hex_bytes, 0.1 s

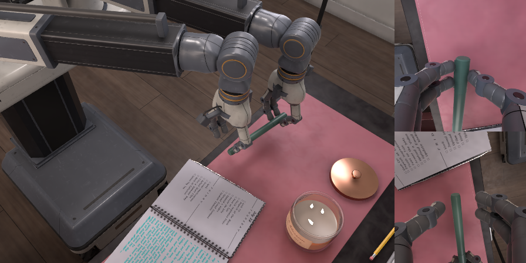R 70 688 489, 0 100 0, -59 0 81, 38, tips 0 -28 145, 12 27 146, -12 27 146. L 201 729 582, 0 100 0, 63 0 -78, 14, tips 0 17 145, 12 -14 147, -12 -14 146. Camera 796, 0 80 59, 100 0 0

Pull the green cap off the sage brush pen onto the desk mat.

7E27FF803800800800B308008008008008008008008008007D47FE7F7800800800FF0800800800800800800800800800
